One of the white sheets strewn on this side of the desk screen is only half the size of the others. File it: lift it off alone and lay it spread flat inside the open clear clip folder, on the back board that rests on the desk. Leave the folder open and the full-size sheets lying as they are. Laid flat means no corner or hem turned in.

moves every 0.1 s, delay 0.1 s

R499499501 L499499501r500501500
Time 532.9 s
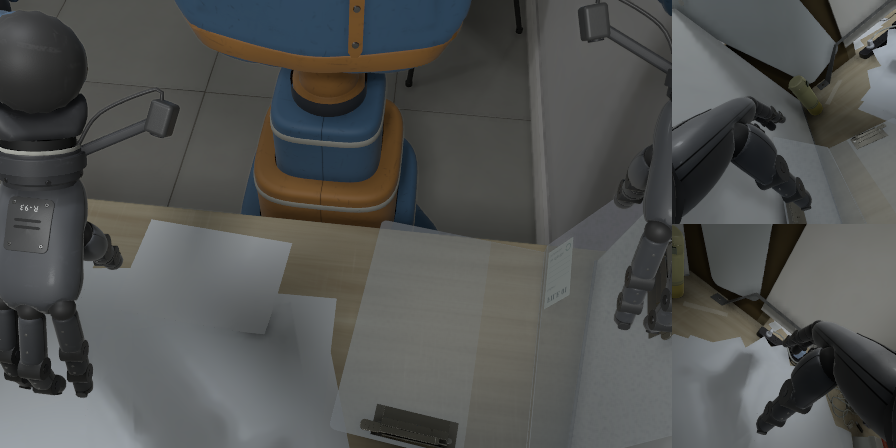C556 R445635316500600500487500401096t517487622i529606624m506607625r482607621e401617396 L561624324500600500513500599096t517513622i529394623m506393625r482393621e603623396

L497499503t500496501i500504501m500505500r500505500
L493501505500501500500
R500498502 L485504508500502500500i500504501m500505500r500505500
L477507512500503500500t500495501m500501500r500503500
L469510516499504500500t500490502i500505501m500501500
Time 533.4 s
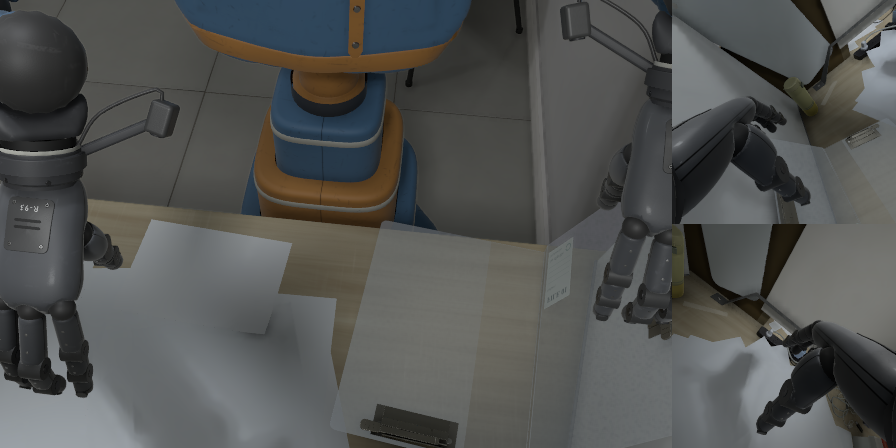C556 R445635316500600500487500401096t517487622i529606624m506607625r482607621e401617396 L556625326500600500515500599093t517509623i529398625m506398625r483399621e601624396

L461513520500505500500t500498500i500502500m500502500
L456515523500506500500t500495501i500502501r500501500
L454515523500506500500t500503499i500499499
L453515523500506500500m500501500
L453516524500506500500i500500499
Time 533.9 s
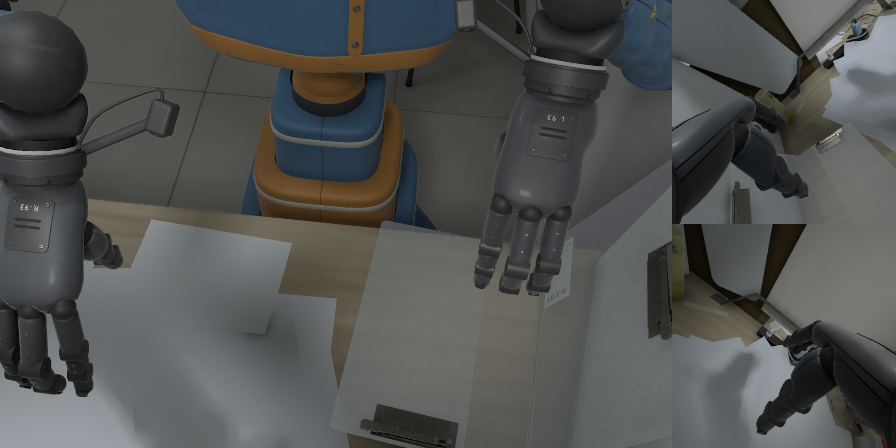C556 R445635316500600500487500401096t517487622i529606624m506607625r482607621e402617396 L534634338500600500525500597086t517503624i528402625m506400625r483401621e593631397

L455517524500507500500
L456517523500508500500t500501500
L458517521500510501500
L460518520500512501500
L464519519499515500500
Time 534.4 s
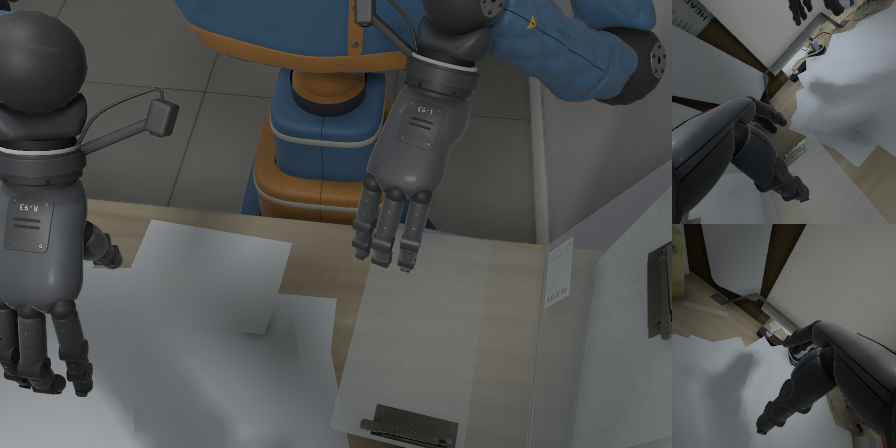C556 R445635316500600500487500401096t517487622i529606624m506607625r482607621e402617396 L510644350500600500540500592088t517506623i528401625m506401625r483401621e580639398

L466521518499517500500
L468522517500518501500
L468521516500519501500
L469521516500520501500
L469521517500519501500
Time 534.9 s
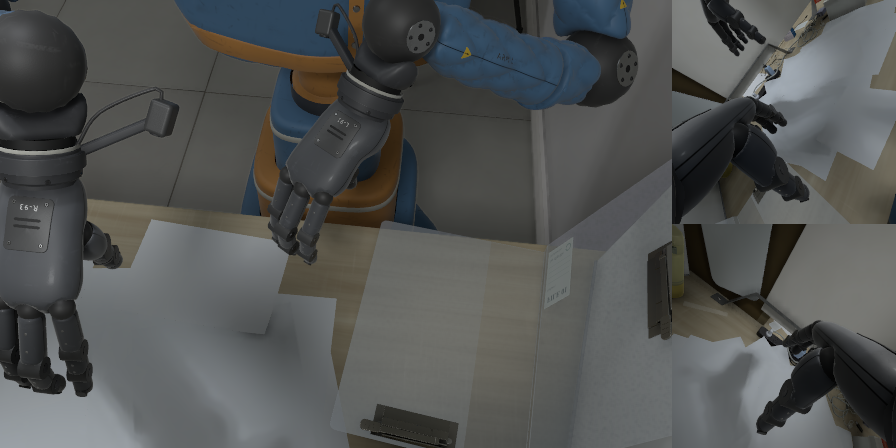C556 R445635316500600500487500401096t517487622i529606624m506607625r482607621e402617396 L492656359500600499568501573088t517506623i528401625m506401625r483401621e575642401

L469521517500519500500
L469521516500519500500
L469521515500519501500
L468521516500519501500
L469521517500519501500
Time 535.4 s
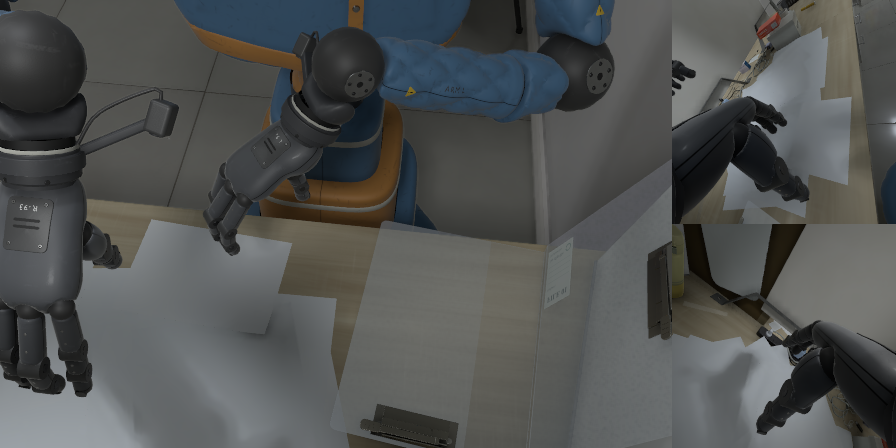C556 R445635316500600500487500401096t517487622i529606624m506607625r482607621e402617396 L475668368499600500590501544088t517506623i528401625m506401625r483401621e568643400

L469521517500519501500
L469521516500519501500
L469521516500519500500
L471521515500518500500
L474522513500517501500
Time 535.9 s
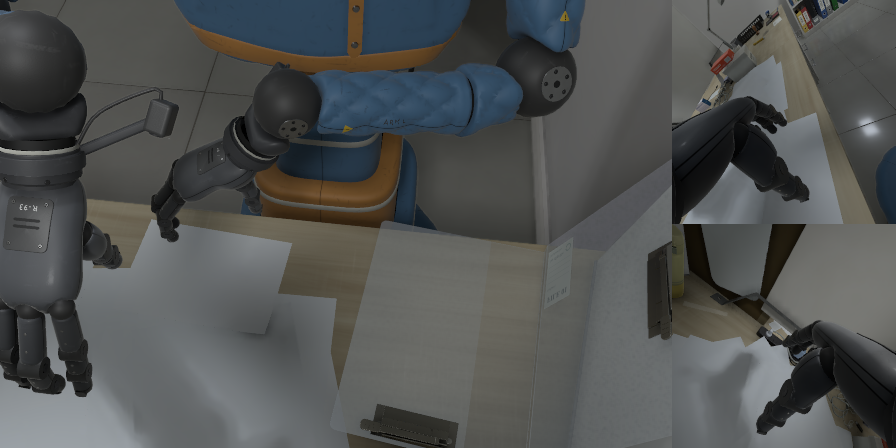C556 R445635316500600500487500401096t517487622i529606624m506607625r482607621e402617396 L459680376499600500599501512088t517506623i528401625m506401625r483401621e557643397

L480523511500516501500
L486522508500514501500
L492520506500511501500
L496517503499508500500
L499513501499505500500
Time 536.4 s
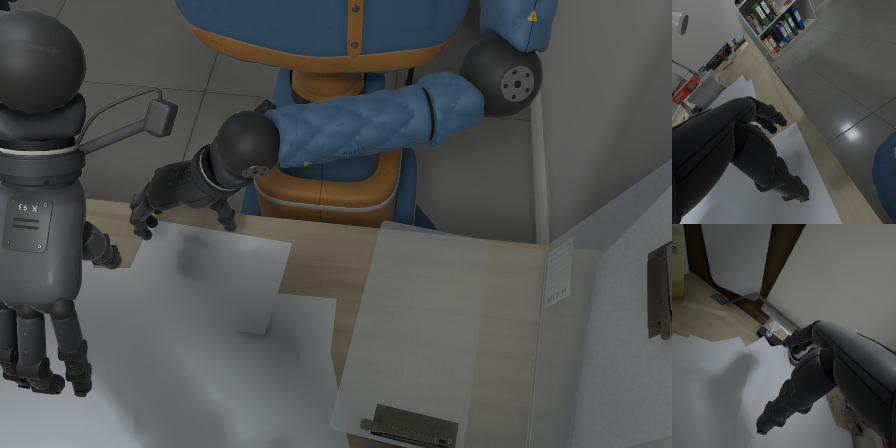C556 R445635316500600500487500401096t517487622i529606624m506607625r482607621e402617396 L449693382499600501598501483088t517506623i528401625m506401625r483401621e546641396

L500508501500503501500
L502504501
L501500501500501500500
hold
hold
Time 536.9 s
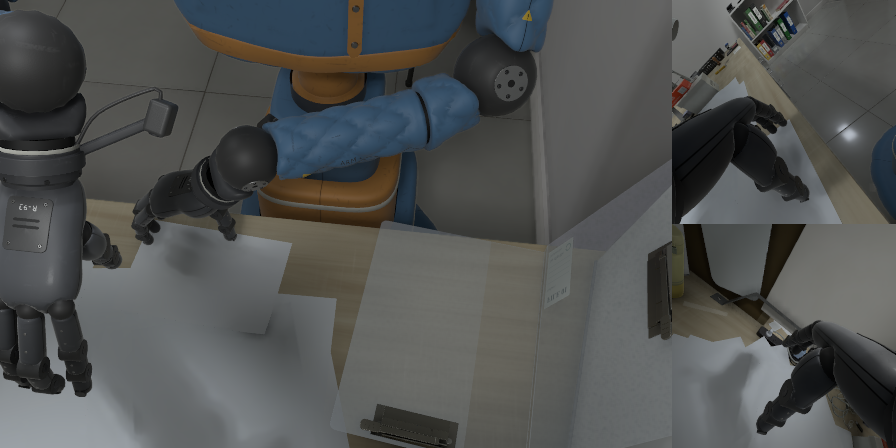C556 R445635316500600500487500401096t517487622i529606624m506607625r482607621e402617396 L448697382498600500597502478088t517506623i528401625m506401625r483401621e545641396

L501499501
hold
hold
L502498502
hold
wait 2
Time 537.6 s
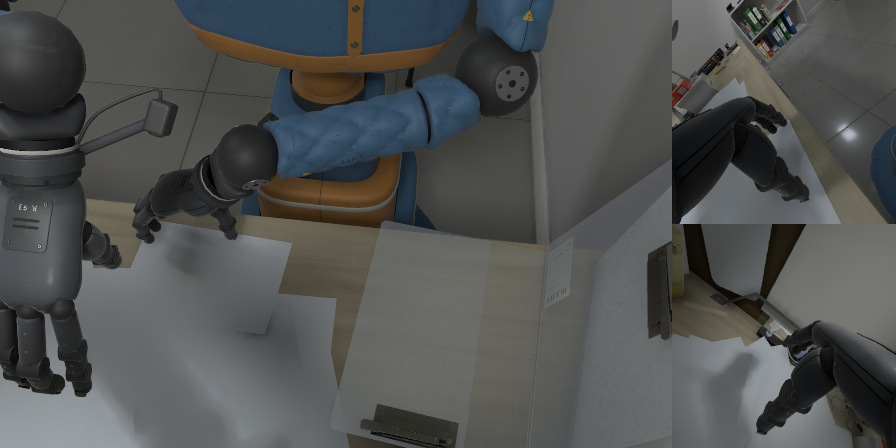C556 R445635316500600500487500401096t517487622i529606624m506607625r482607621e402617396 L449697382498600500598502478088t517506623i528401625m506401625r483401621e545641396

L500499499
L500500497500499500500
L499501496
L499502497
L500503499
L501503501
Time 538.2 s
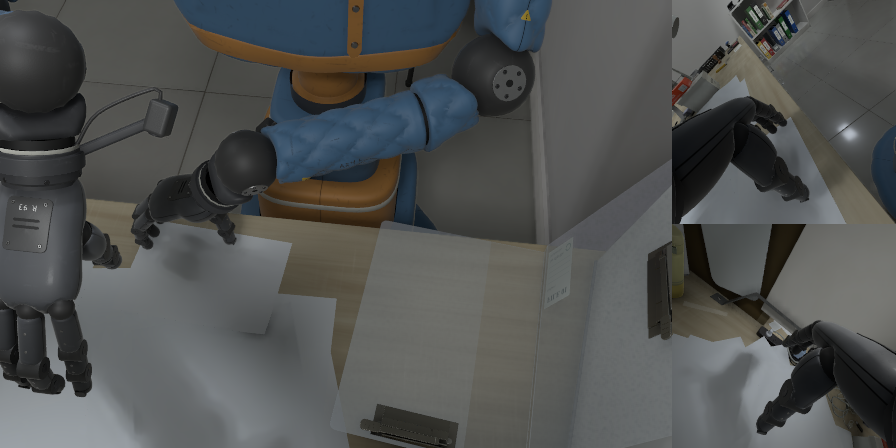C556 R445635316500600500487500401096t517487622i529606624m506607625r482607621e402617396 L448698380499600500598502479088t517506623i528401625m506401625r483401621e544640396

L501503502
L500503501
L500503501
L501503501
L501503501
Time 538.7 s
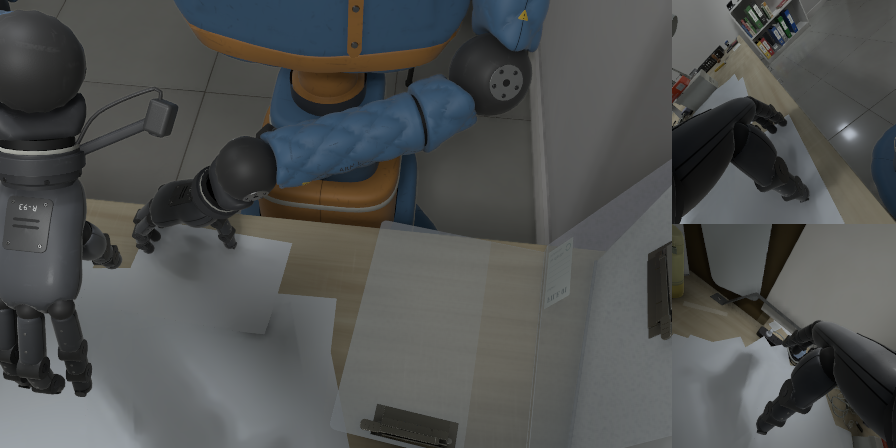C556 R445635316500600500487500401096t517487622i529606624m506607625r482607621e402617396 L448700380499600501598502479088t517506623i528401625m506401625r483401621e543641396

L501503501
L501503501
L501505501
L501498501
Lt500498501
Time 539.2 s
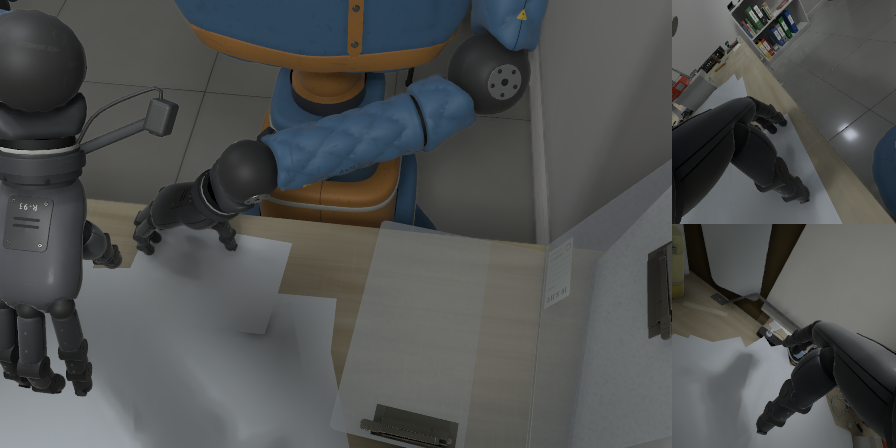C556 R445635316500600500487500401096t517487622i529606624m506607625r482607621e402617396 L448701380498600500598502479089t517507623i528401625m506402624r483401621e543641397

L501499500
hold
hold
hold
L501500501
L501503501t500500499
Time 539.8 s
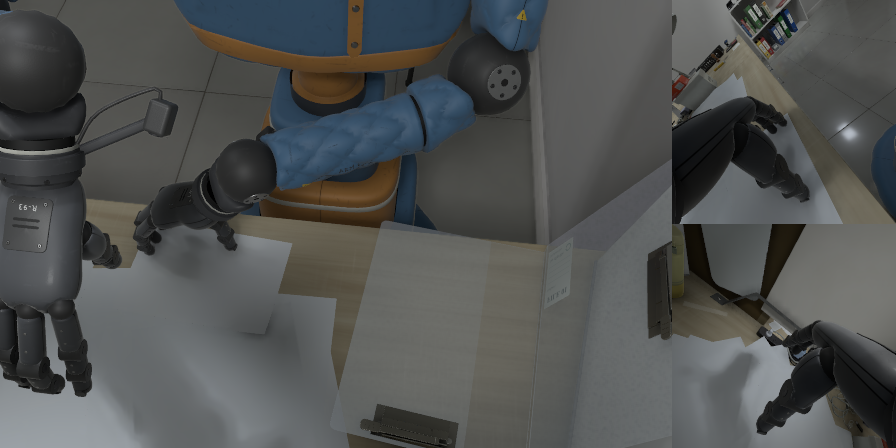C556 R445635316500600500487500401096t517487622i529606624m506607625r482607621e402617396 L448701380499600500598501479088t517506624i528401625m506401625r483401621e543641396

L501505501500499500500
L503506501500497500500
L505505502500493499500t500498500
L507504503500489499500t501497501m500499501
L509504505500485499500
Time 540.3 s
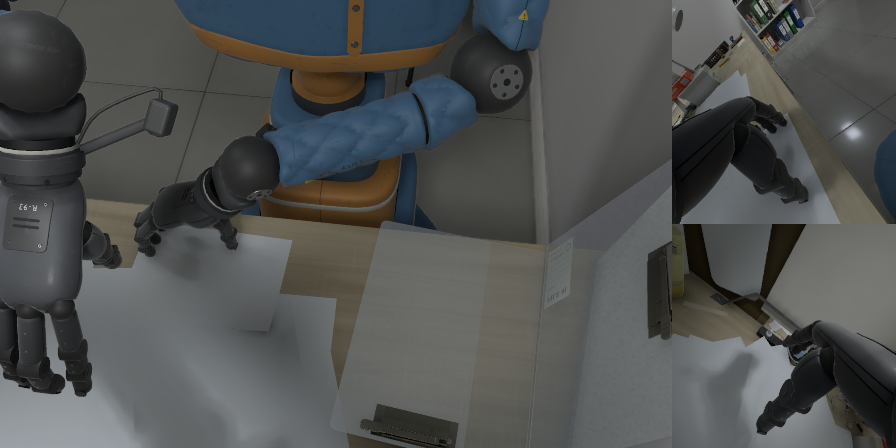C556 R445635316500600500487500401096t517487622i529606624m506607625r482607621e402617396 L448701380498600500599502486089t515506623i528401625m506400624r483401621e544642398

L510504505500483499500
L510504506501483500500
L509505506501483500500t502500500
L509505505500483499500t503500500m500502500
L510505506500482499500m500503500
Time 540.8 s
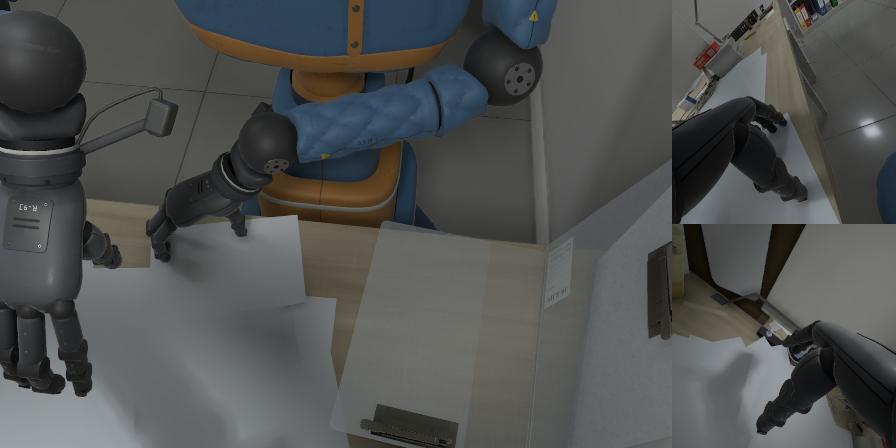C556 R445635316500600500487500401096t517487622i529606624m506607625r482607621e402617396 L452701382498600500599502515088t515505623i528401625m506399625r483401621e550647406

L510505506500483500500t503501501
L510504506501484500500
L508504505501486499500t503500501
L506505504500490500500t503500500m500502501
L505501503500494500500t503500500
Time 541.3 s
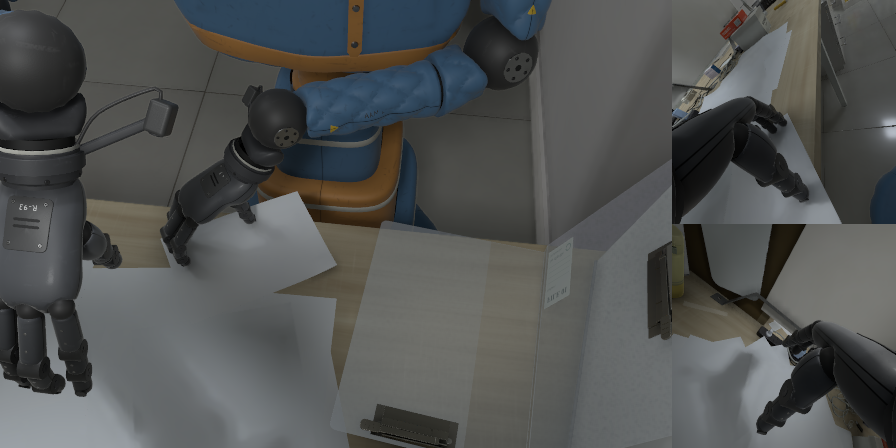C556 R445635316500600500487500401096t517487622i529606624m506607625r482607621e402617396 L455701384498600499591502542088t516505624i528401625m506401624r483401621e551652417

L504494503
L502491502
L500492501t499500500m500499500
L501497501
Lt498500499
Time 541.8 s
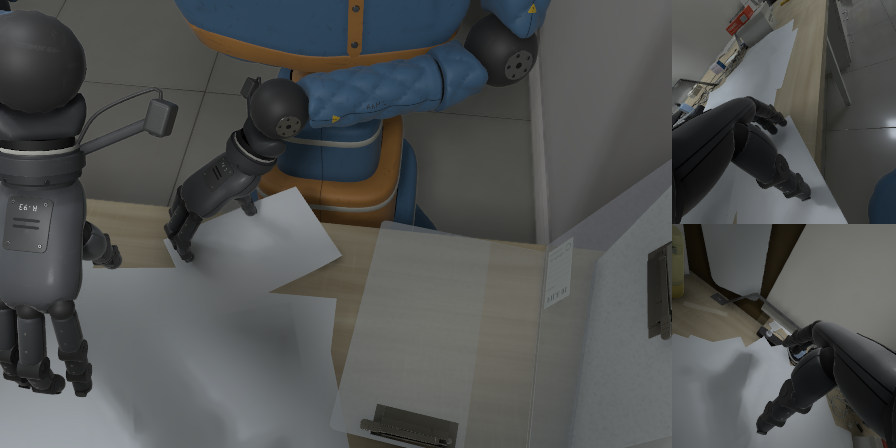C556 R445635316500600500487500401096t517487622i529606624m506607625r482607621e402617396 L456699384499600500589501545087t519505624i528401625m506402625r483401621e552652420

Lm500499499
L503498502499500501500t499496499i499506500m500504499r500505500
L509497505498500503500t499491500i499511500m500510499r501511500
L519497510497499506500t500487500i499512500m500512500r501512500
L532498515495499510500t500487500i499512500m500512500r501512500
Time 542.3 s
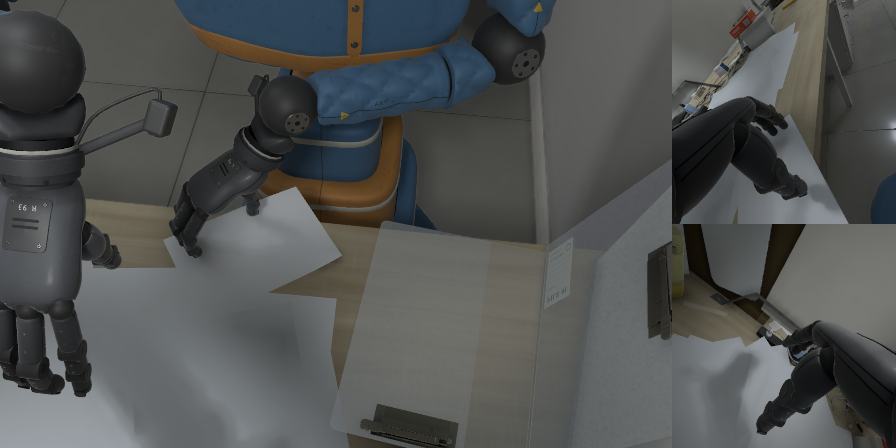C556 R445635316500600500487500401096t517487622i529606624m506607625r482607621e402617396 L459698385495600498589505545074t517499623i528410625m506408624r483408621e555653421

L541497520492500514500t500487500i499512500m500512500r501512500
L545496523491500515500t500496500i500502500m500501500r501506500
L545497522492499516500t501485499i499508500m500504500r500505500
L542499520492499516500t500498500i500503500m500504500
L534504517491500516500t500499500m500505500
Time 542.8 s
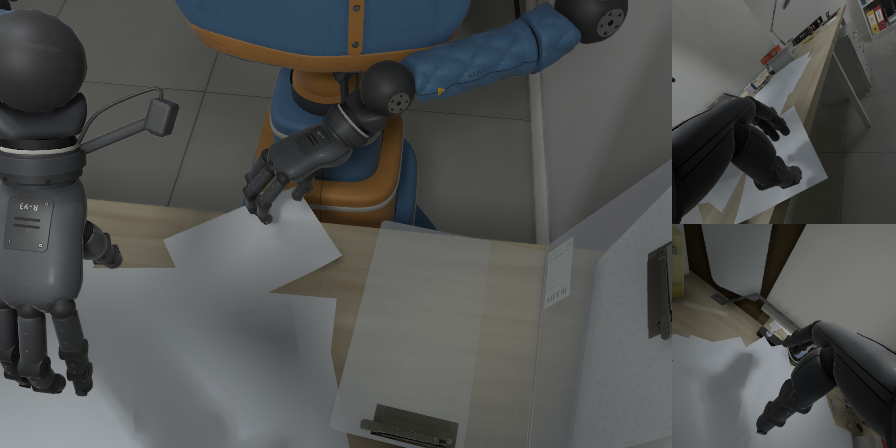C556 R445635316500600500487500401096t517487622i529606624m506607625r482607621e402617396 L480697395469594484583535544044t517481623i526422625m506419624r485421621e584650438

L523511512491500516500m500503500r500501500
L512517507491500515500
L501517502492500513500
L492513497494500510500
L484506492496500507500
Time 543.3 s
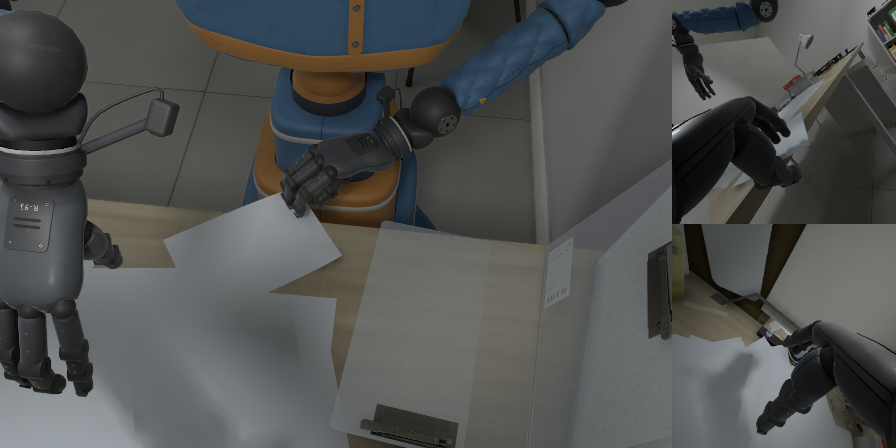C556 R445635316500600500487500401096t517487622i529606624m506607625r482607621e402617396 L487703398445579471570562537044t517484623i526424625m506423624r485423621e592646451

L482501490498500504500
L486498493499500502500
L492498497
L496499499
hold
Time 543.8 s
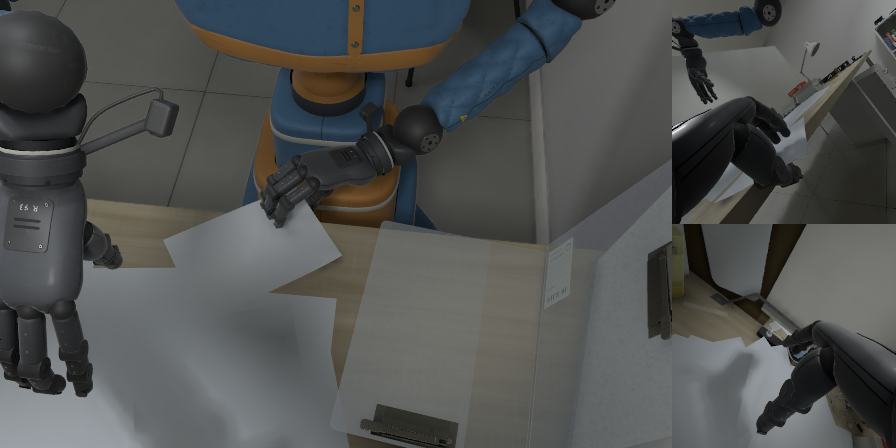C556 R445635316500600500487500401096t517487622i529606624m506607625r482607621e402617396 L480704394441574469566567535044t517484623i526424625m506423624r485423621e584650449

hold
hold
L501498501t500495500i500505500m500505500r500505500
L501497501
L500496501i500505500m500505500r500505500
L500495501t500496500i500505500m500505500r500505500
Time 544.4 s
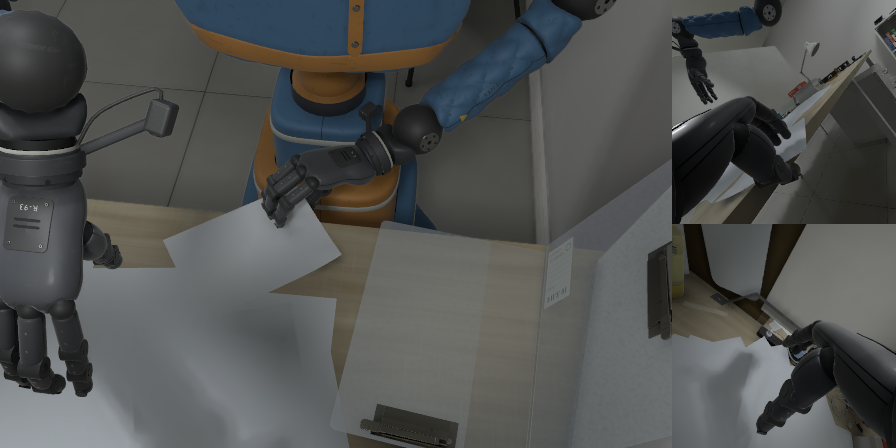C556 R445635316500600500487500401096t517487622i529606624m506607625r482607621e402617396 L480704394441574469566567535036t517480623i526428625m506427624r485427621e584650449

L500494501i500505500m500505500r500505500
L500493501t500496500i500505500m500505500r500505500
L499492501t500496500i500505500m500505500r500505500
L499492500t500496500i500505500m500505500r500505500
L500492500t500496500i500505500m500505500r500505500
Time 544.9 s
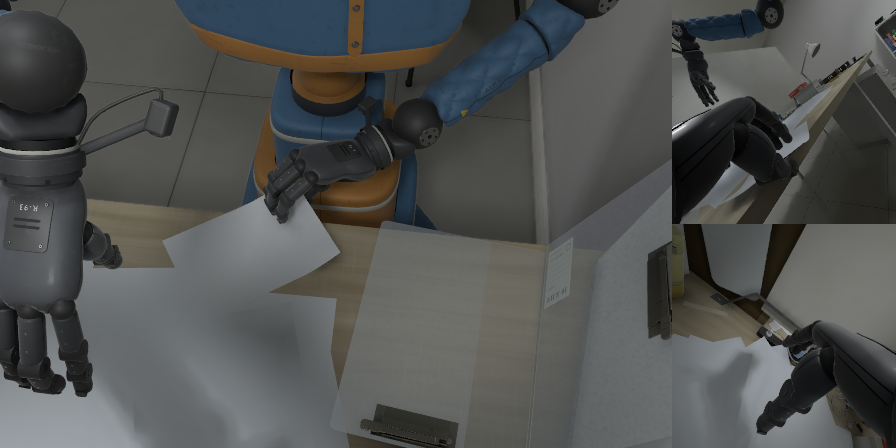C556 R445635316500600500487500401096t517487622i529606624m506607625r482607621e402617396 L479700394441574469566567535023t517475624i525435625m506435624r486434621e585649449

L500493501t500496500i500505500m500505500r500505500
L500493501t500496500i500505500m500505500r500505500
L500493501t500496500i499505500m500505500r500505500
L500492501t500495500i499506500m500505500r500505500
L500492501t500495500i499506500m500505500r500505500
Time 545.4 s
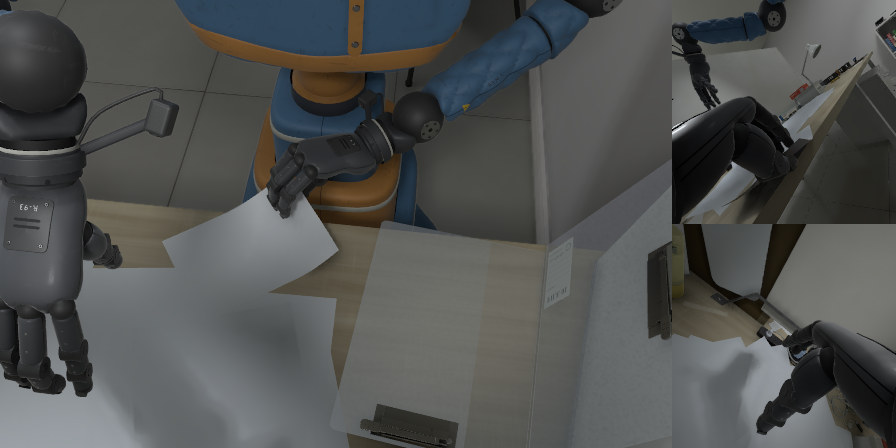C556 R445635316500600500487500401096t517487622i529606624m506607625r482607621e402617396 L479697394441574469566567535011t517470624i524442625m506442625r486441621e587649449

L500493500t500495500i499506500m500505500r500506500
L500491500t500495500i499506499m500505500r501506500
L499484501t500495500i500506499m500505500r501506500
L499477501t500495500m500505500
L499467500499500501500t500494500
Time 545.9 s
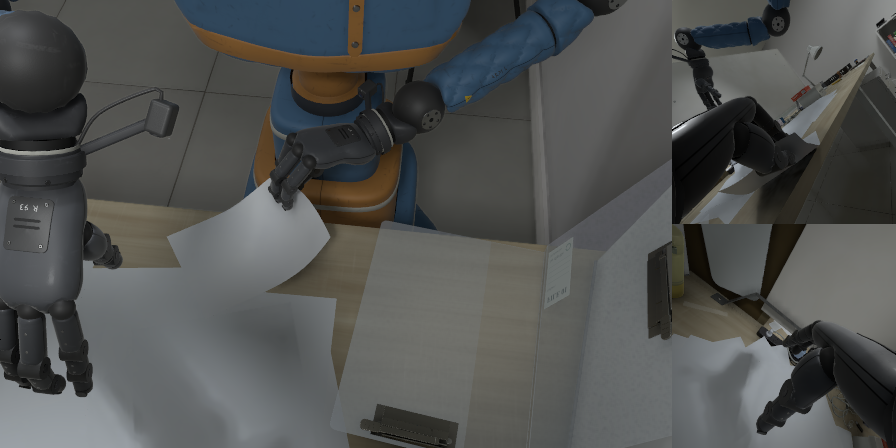C556 R445635316500600500487500401096t517487622i529606624m506607625r482607621e402617396 L479691394441574469566567535000t517464624i524449625m506450625r487451621e589648449

L500457500499500502500t500494499m500502499
L500452500t501491497i500505498m500503498
L501451499499499501500
L506457496499496502500m500503499
L512467492499493502500
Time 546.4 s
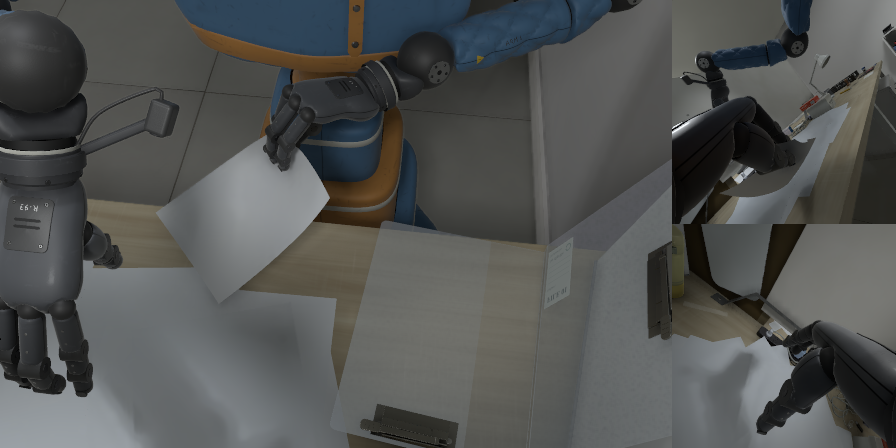C556 R445635316500600500487500401096t517487622i529606624m506607625r482607621e402617396 L479667393440573467564569535000t516464625i524451624m506452625r487452621e594646448

L520478486499489501500
L527487482499485500500
L532494479499482500500
L535498478499481500500
L535499477500481500500
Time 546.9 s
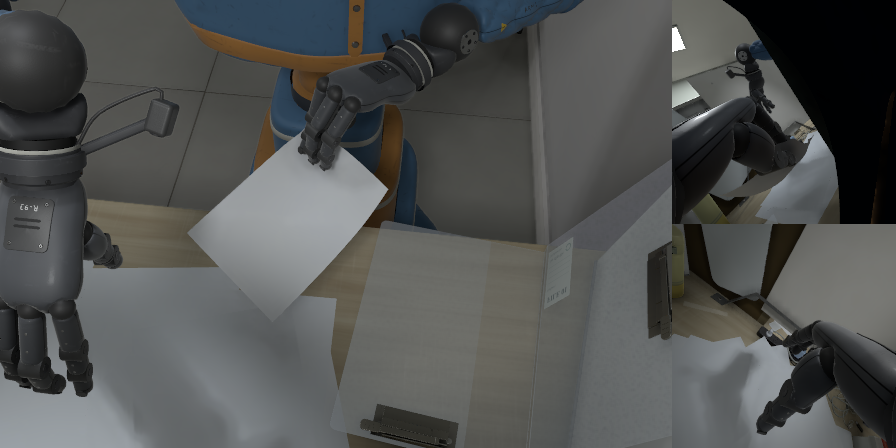C556 R445635316500600500487500401096t517487622i529606624m506607625r482607621e402617396 L493659383449572452552570549000t517465625i524451624m506452625r487452621e593643462

L535500476500481500500
L535500476499481500500
L535499477499480500500
L535499477499480500500
L534499477499481500500
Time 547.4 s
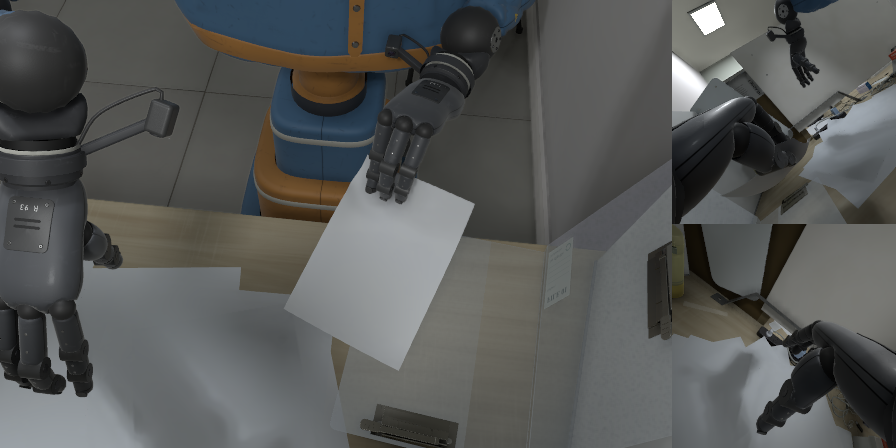C556 R445635316500600500487500401096t517487622i529606624m506607625r482607621e402617396 L513659369469571437532570564000t517465625i524451624m506452625r487452621e580642478

L530499479499483500500
L526499482500485500500
L519499487500489500500
L511499492500493500500
L505499497
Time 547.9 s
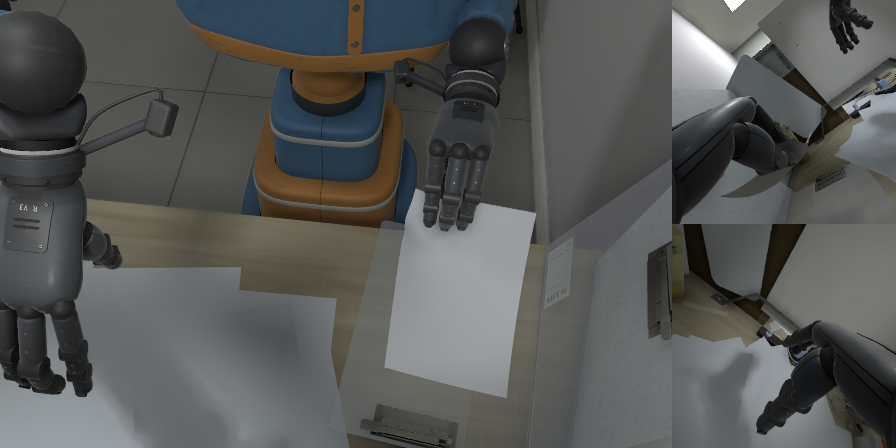C556 R445635316500600500487500401096t517487622i529606624m506607625r482607621e402617396 L527659358486571431514570570000t517465625i524451624m506452625r487452621e563644481

hold
hold
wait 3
L499498500
hold
hold
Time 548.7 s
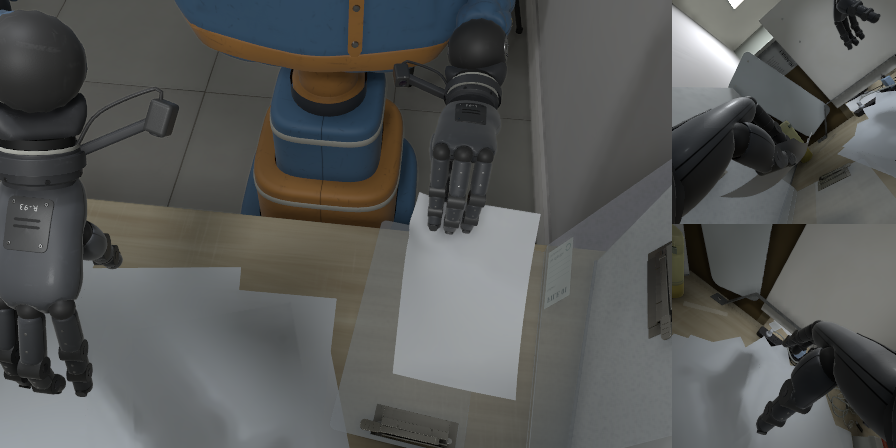C556 R445635316500600500487500401096t517487622i529606624m506607625r482607621e402617396 L528659357487571431513570570000t517465625i524451624m506452625r487452621e561644481

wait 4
L500504503499500500500
L500510505
L500519508498501500500
L500528510497501500500
L500534512497501501500
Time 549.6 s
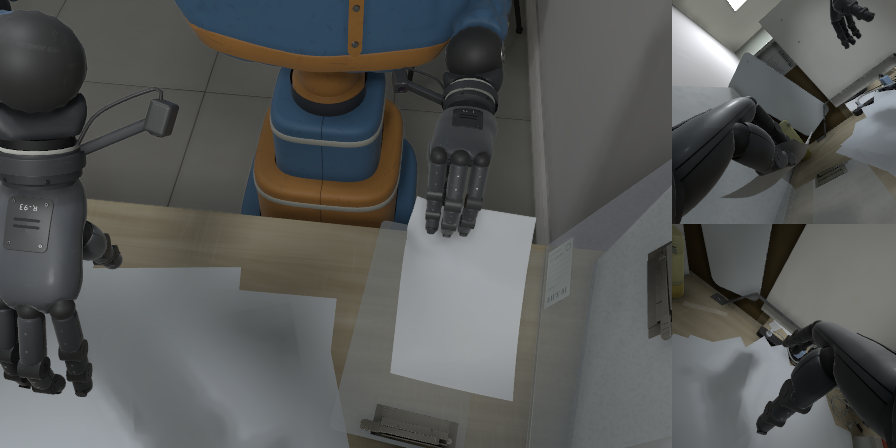C556 R445635316500600500487500401096t517487622i529606624m506607625r482607621e402617396 L527662359487570430513571569000t517465625i524451624m506452625r487452621e560643483

L500536512497501501500
L501535511
L501532510498500500500e495502497
L501529508498500500500e501503495
L502528507e505504493
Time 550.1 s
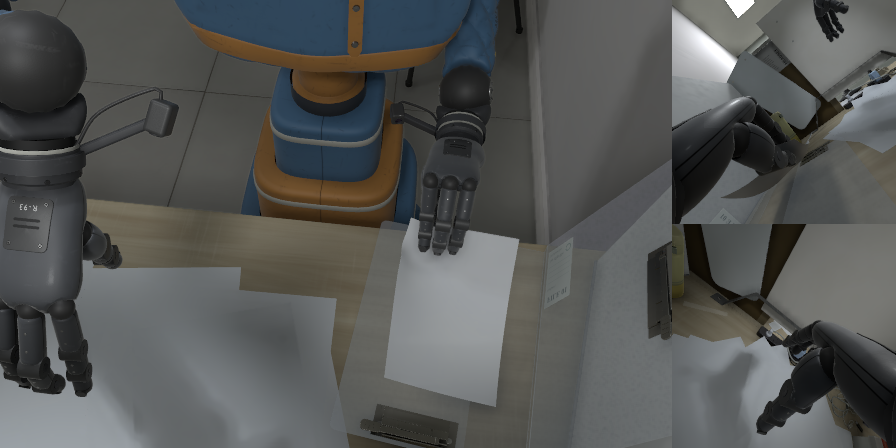C556 R445635316500600500487500401096t517487622i529606624m506607625r482607621e402617396 L528682365485566426513575565000t517465625i524451624m506452625r487452621e555642485

L502525507499500500500e506505493
L501521507e506505493
L500514505e505503494
L500508503
L501503501499500500500
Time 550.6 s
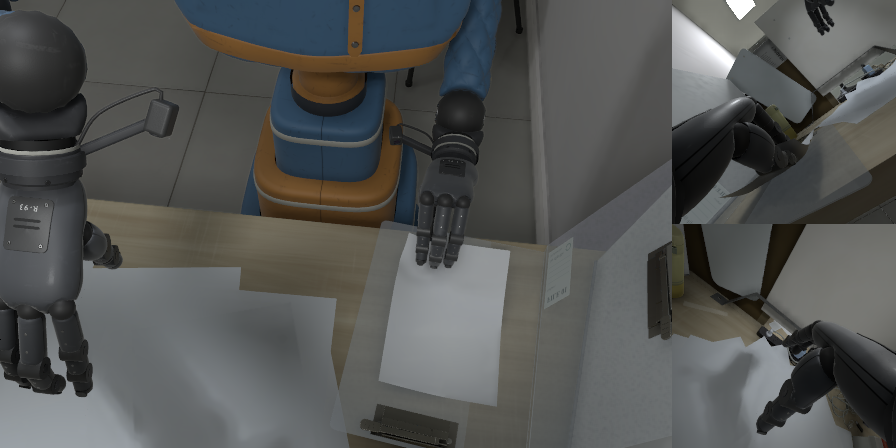C556 R445635316500600500487500401096t517487622i529606624m506607625r482607621e402617396 L528695368485565425513576563000t517465625i524451624m506452625r487452621e557644482

hold
hold
L500499501
hold
L500499502t501491498i500502499m500501499r500499500
Lt500497499i500495501m500494500r499493500
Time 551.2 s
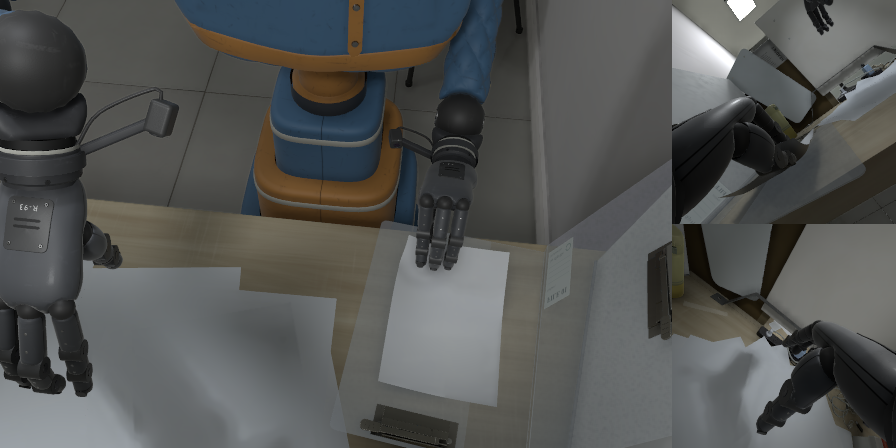C556 R445635316500600500487500401096t517487622i529606624m506607625r482607621e402617396 L528696368485564425513577563000t517465625i524451624m506452625r487452621e557644481

L501499503t500504499i501487502m500484501r499483502e505500501
L501499506t500507499i502484501m500487500r499488500e508499503
L502499511t500508499i502484500m500489499r499492499
L503498517t500505500i501491498r500495499
L504496520501500500500
